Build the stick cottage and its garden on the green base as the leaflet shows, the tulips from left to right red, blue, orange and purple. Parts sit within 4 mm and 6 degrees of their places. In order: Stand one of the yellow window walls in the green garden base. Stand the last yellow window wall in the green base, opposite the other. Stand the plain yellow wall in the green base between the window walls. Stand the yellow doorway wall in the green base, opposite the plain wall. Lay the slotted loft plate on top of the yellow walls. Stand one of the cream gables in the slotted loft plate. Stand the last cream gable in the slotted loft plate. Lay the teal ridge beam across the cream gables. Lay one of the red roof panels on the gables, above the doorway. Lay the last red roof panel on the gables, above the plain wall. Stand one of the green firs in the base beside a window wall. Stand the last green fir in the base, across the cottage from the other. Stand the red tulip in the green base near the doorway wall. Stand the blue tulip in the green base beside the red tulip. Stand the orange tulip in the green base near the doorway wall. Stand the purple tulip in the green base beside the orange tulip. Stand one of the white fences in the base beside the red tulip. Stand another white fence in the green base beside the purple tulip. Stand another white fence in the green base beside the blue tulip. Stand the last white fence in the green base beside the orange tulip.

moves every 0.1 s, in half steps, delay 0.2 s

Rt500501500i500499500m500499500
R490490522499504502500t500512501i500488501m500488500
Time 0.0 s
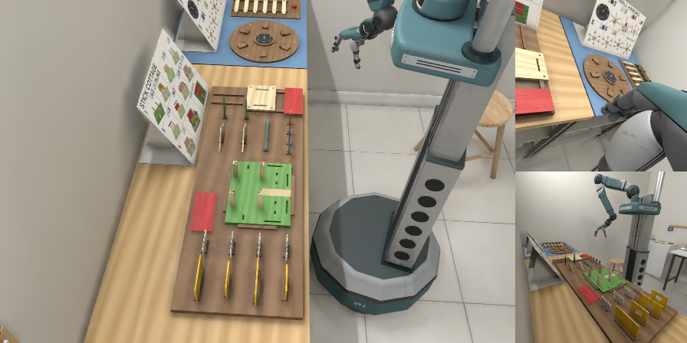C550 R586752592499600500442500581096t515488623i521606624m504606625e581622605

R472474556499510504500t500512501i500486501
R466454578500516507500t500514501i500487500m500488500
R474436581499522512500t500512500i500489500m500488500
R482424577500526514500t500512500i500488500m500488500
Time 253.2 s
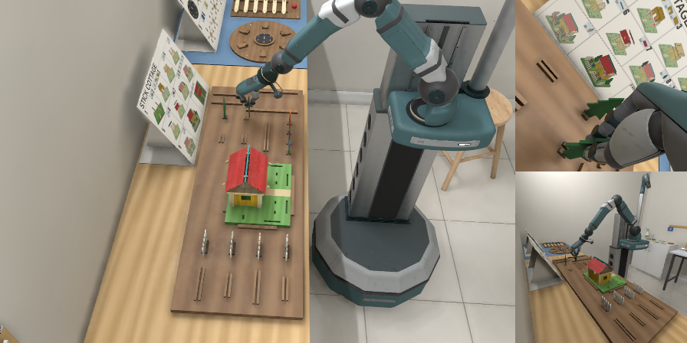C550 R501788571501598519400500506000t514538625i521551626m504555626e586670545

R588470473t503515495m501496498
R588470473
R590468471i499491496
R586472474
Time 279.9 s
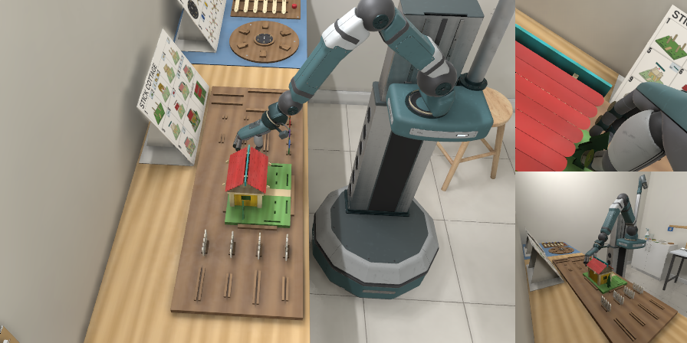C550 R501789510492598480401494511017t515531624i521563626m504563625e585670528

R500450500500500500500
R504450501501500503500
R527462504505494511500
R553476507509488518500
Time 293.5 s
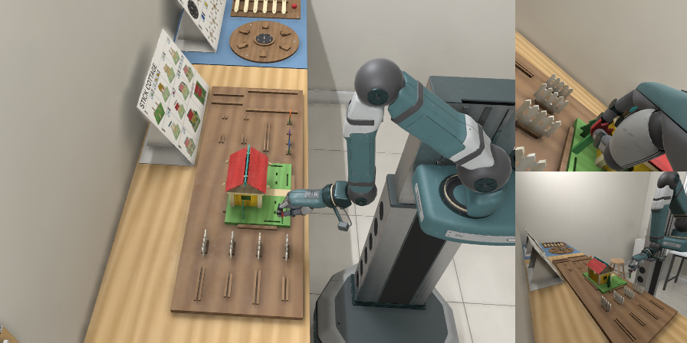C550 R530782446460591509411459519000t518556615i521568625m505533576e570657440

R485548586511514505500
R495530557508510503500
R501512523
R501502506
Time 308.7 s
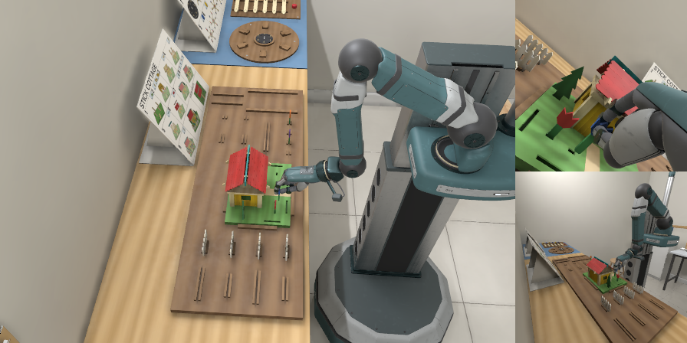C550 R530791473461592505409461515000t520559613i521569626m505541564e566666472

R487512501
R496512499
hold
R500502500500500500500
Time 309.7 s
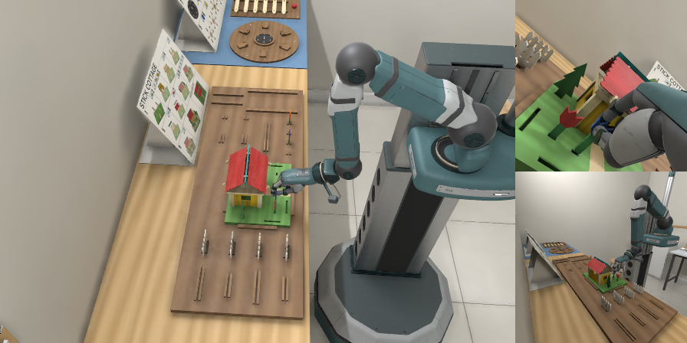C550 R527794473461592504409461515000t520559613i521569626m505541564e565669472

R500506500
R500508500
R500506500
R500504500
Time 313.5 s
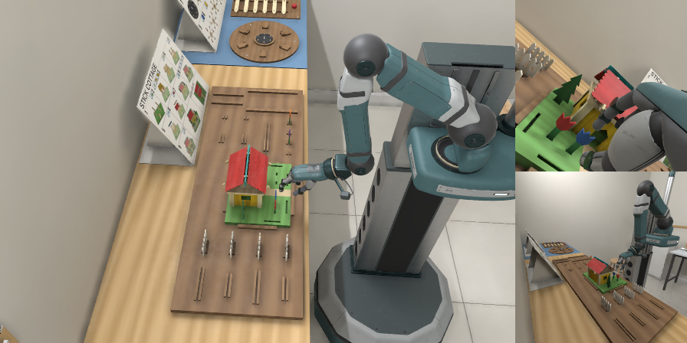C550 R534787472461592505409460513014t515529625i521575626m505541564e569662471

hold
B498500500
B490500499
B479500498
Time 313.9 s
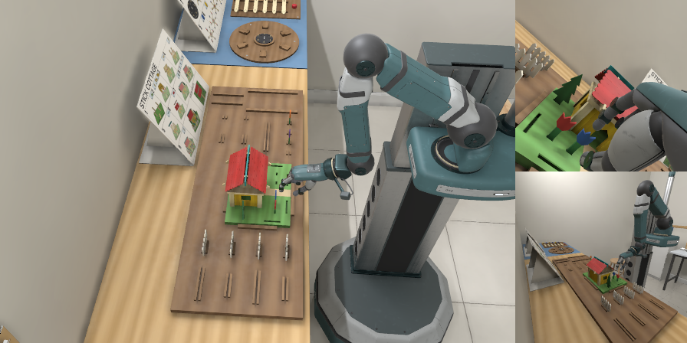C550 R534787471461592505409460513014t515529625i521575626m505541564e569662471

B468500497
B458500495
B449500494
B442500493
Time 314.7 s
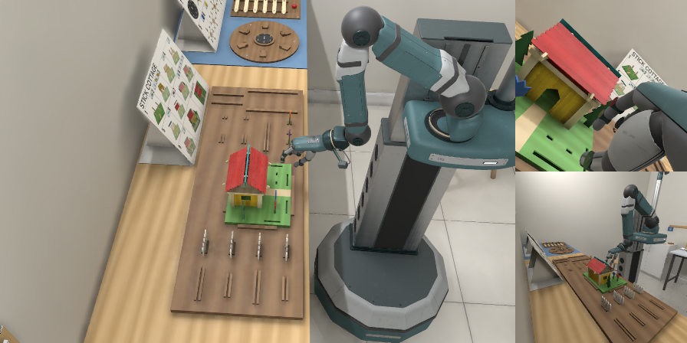C550 R537787504461592506409460515014t515529625i521575626m505541564e571662503

B431500495
B435500494
B441500494
B448500494
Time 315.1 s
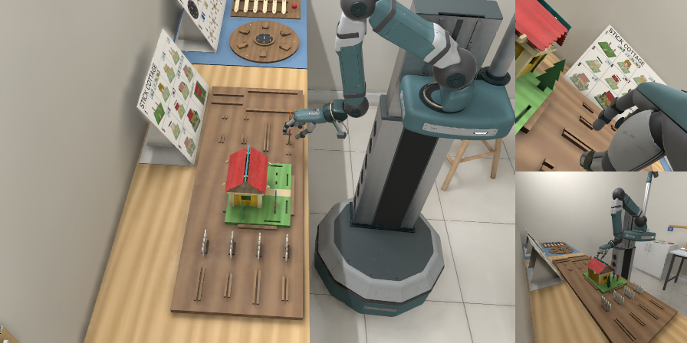C550 R540787536461592507410460517014t515529625i521575626m505541564e574662533

B457500495
B467500496
B477500497
R499500497 B489500499
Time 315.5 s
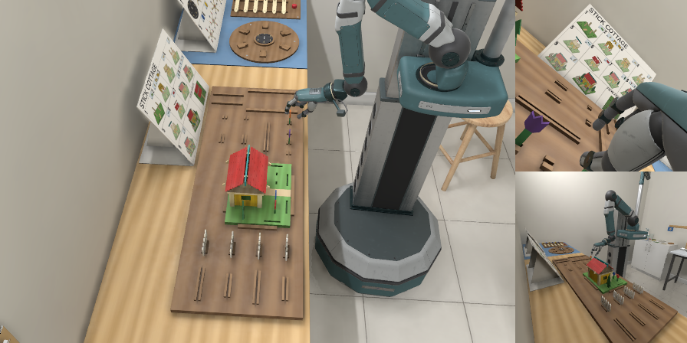C550 R542787560461592507410460518014t515529625i521575626m505541564e577662556

hold
hold
hold
hold
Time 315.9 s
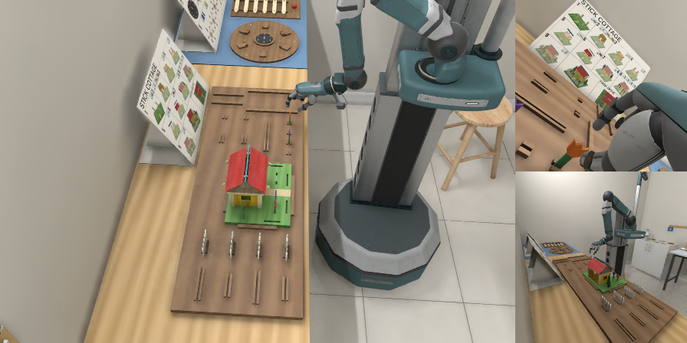C550 R543787566461592507410460519014t515529625i521575626m505541564e577662563

hold
hold
hold
R499504502
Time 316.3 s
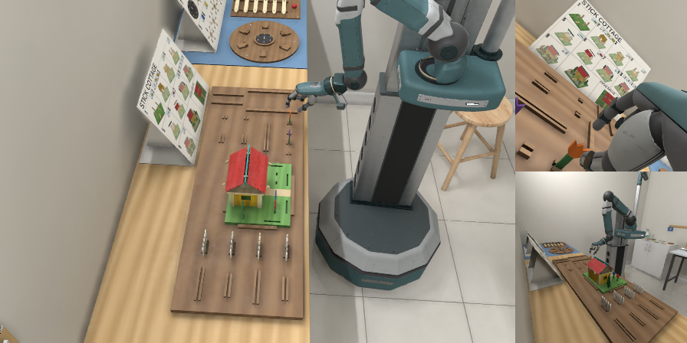C550 R543787566461592508410460519014t515529625i521575626m505541564e577662563

R499508502501500503500
R499508502
hold
hold
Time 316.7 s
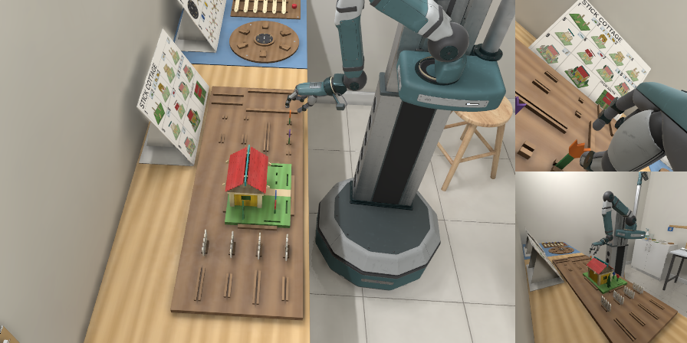C550 R543788566460592508410460519014t515529625i521575626m505541564e577664563

R502522501
R502542501502500501500
R500550500
R500542500
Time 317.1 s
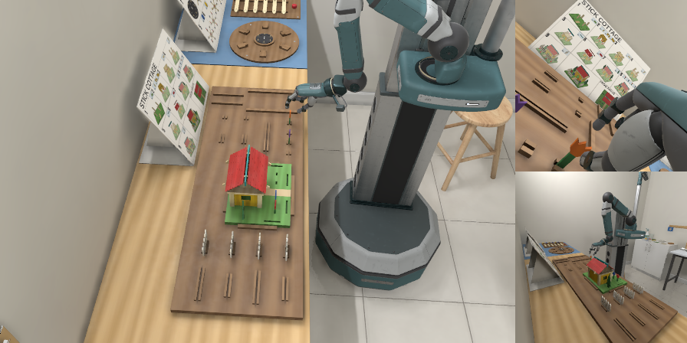C550 R543789566460591508411459519014t515529625i521575626m505541564e575666563

R501526498500500500500
hold
hold
hold
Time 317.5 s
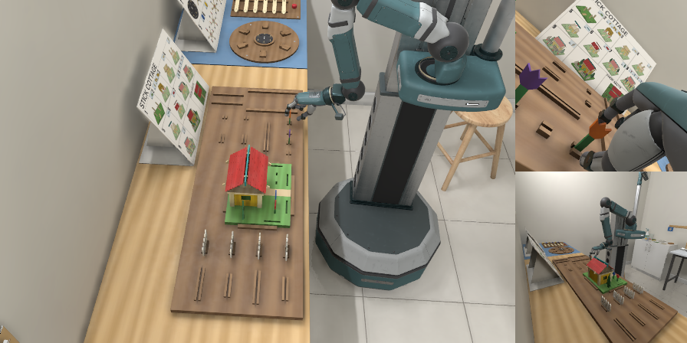C550 R543798566460591508411459518014t515529625i521575626m505541564e571676564

hold
Rt499506500i500494500
Rt500512497i500495500
Rt501513496i500495499
Rt502512496i500496500
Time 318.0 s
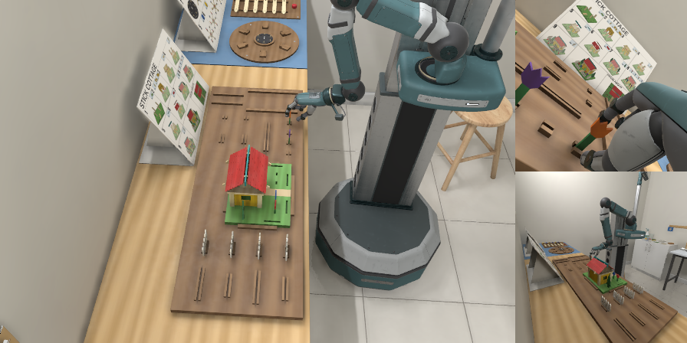C550 R543798566460591508411459518009t515532625i521572626m505541564e571676564

Rt502512495
Rt502512495i500499500
Rt502511494
Rt503511494
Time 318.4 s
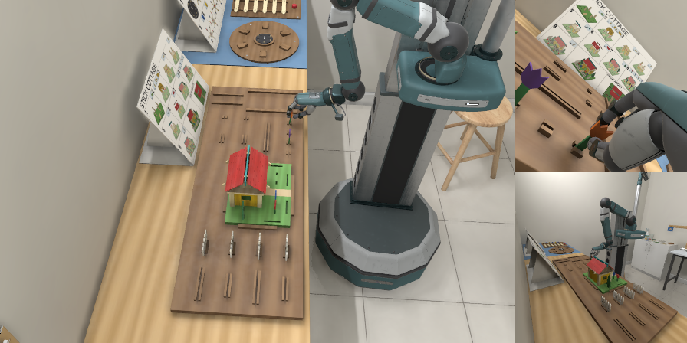C550 R543798566460591508411459518000t517548619i521568626m505541564e571676564

Rt503511493
Rt503510493i499497499
Rt502509494i499495499
Ri499493499
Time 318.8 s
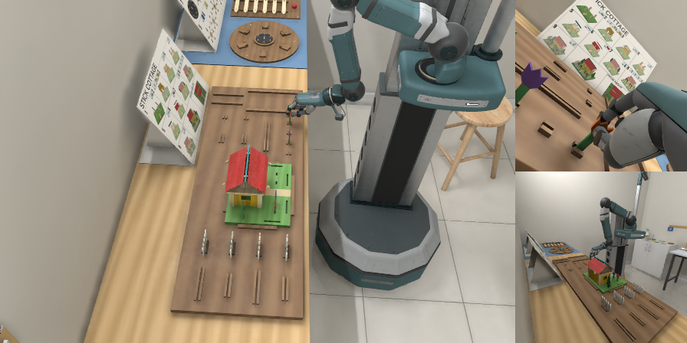C550 R543798566460591508411459518000t519558614i521570626m505541564e571676564

R500498500
R500488500i500493499
R499476502
R497462501
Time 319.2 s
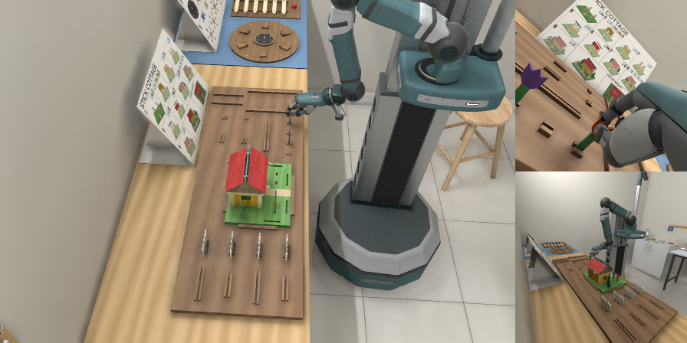C550 R543798566460591508411459518000t520561612i521571626m505541564e571676564

R494450501
R490436500
R487430501
R492452502
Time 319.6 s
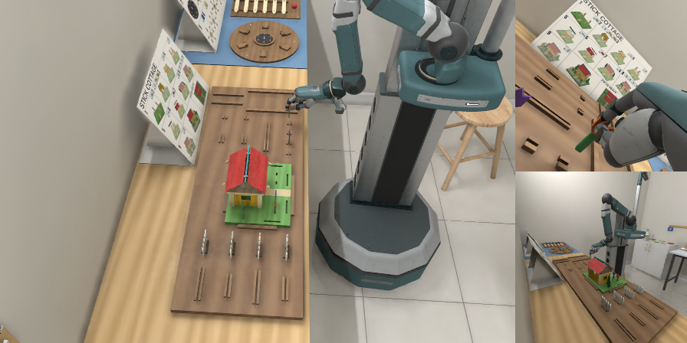C550 R542791566460591508411459518000t520561612i521571626m505541564e575667563

hold
hold
R498500499
hold
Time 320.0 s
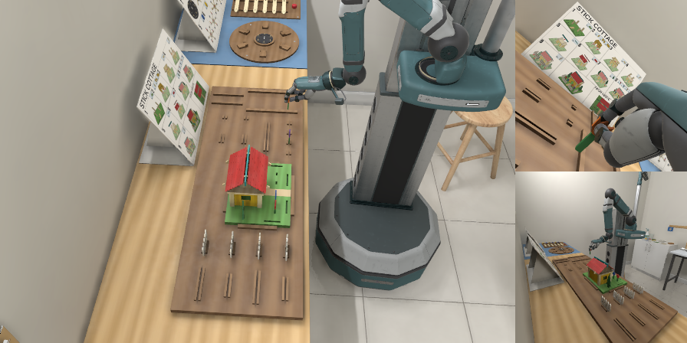C550 R541781567460591508411459518000t520561612i521571626m505541564e581657562

B506500500
B517500501
B530500503
B542500505
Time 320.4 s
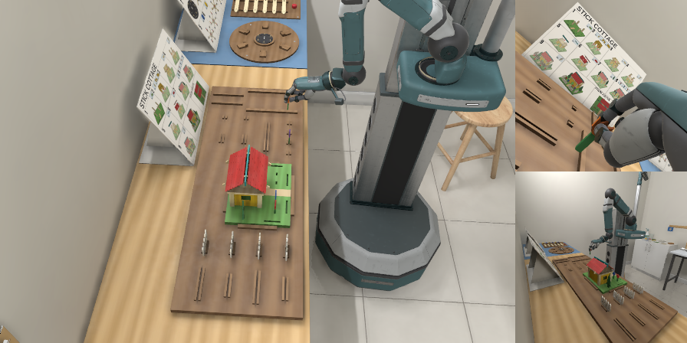C550 R540781565460591508411459518000t520561612i521571626m505541564e581657561

B552500506
R500500500 B560500507
B565501507
B567501507
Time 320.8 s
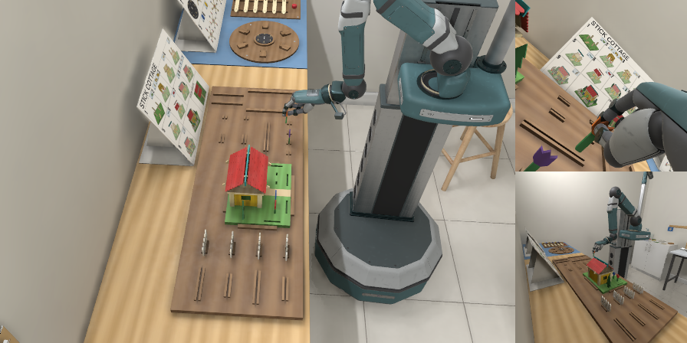C550 R538781546459591508411459517000t520561612i521571626m505541564e579657545

B567500506
B565500505
B560500507
B553501506
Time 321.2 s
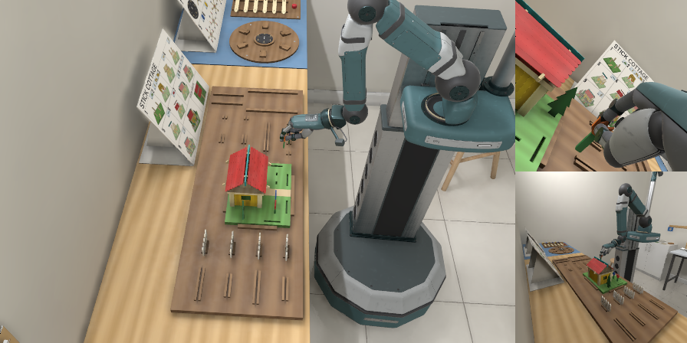C550 R535781516459591507410459515000t520561612i521571626m505541564e576657516

B543500505
B532500502
B519500501
hold
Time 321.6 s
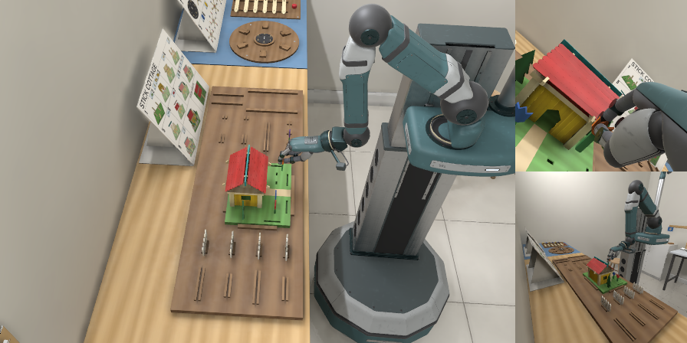C550 R533781493459591507410459514000t520561612i521571626m505541564e574657493

hold
hold
hold
hold
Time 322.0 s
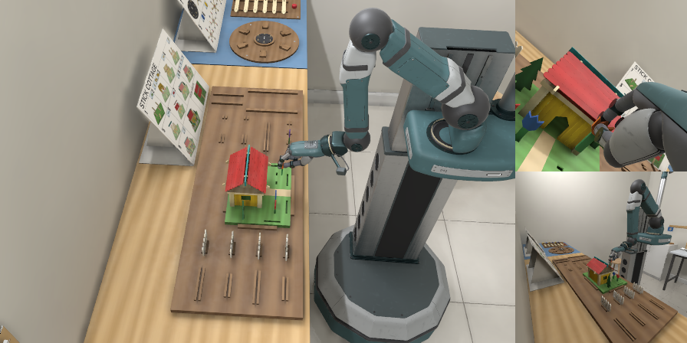C550 R533781490459591506410459514000t520561612i521571626m505541564e573657488

hold
hold
R499506502
R496526507498502499500
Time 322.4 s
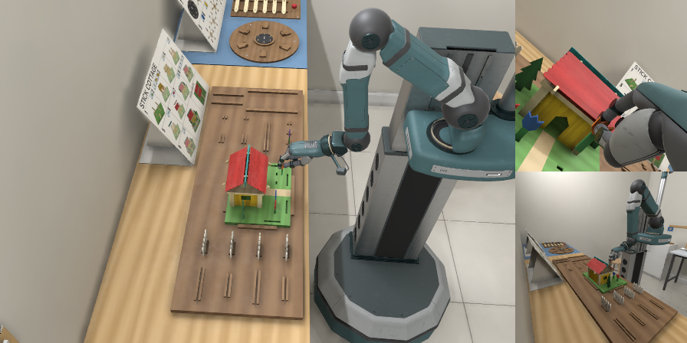C550 R533781490459591506410459514000t520561612i521571626m505541564e573657488

R491550513497504498500
R492558516498506496500
R497542512498504496500
hold
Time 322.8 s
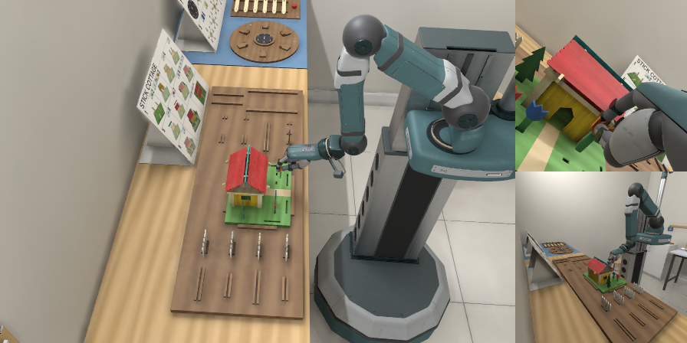C550 R532788492460592506410460516000t520561612i521571626m505541564e570662489

R502504501
hold
R499500502
hold
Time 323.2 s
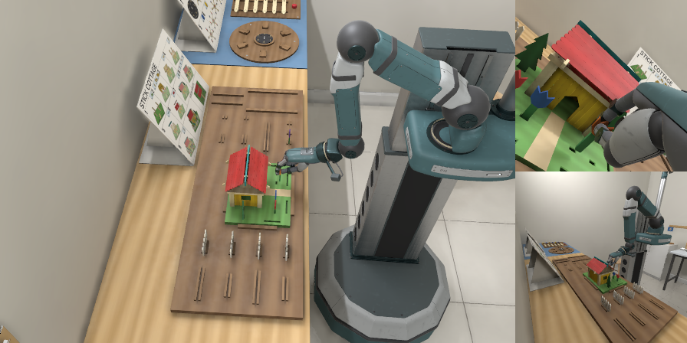C550 R532792493462592506409461518000t520561612i521571626m505541564e568667490

hold
R500498500
hold
hold
R490504500
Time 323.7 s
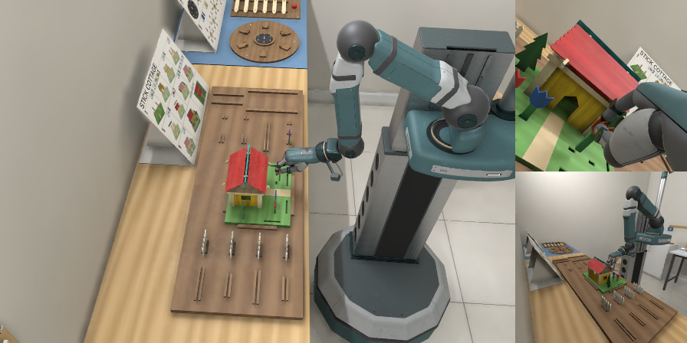C550 R531792493462592506409461518000t520561612i521571626m505541564e568667491

R483508500
R486510500
R496510499
hold
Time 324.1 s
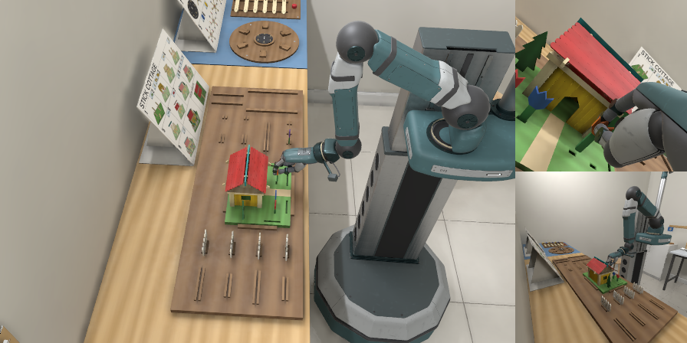C550 R529793493462592506409461517000t520561612i521571626m505541564e567667490

R500502500
hold
hold
R500504500
R498508499
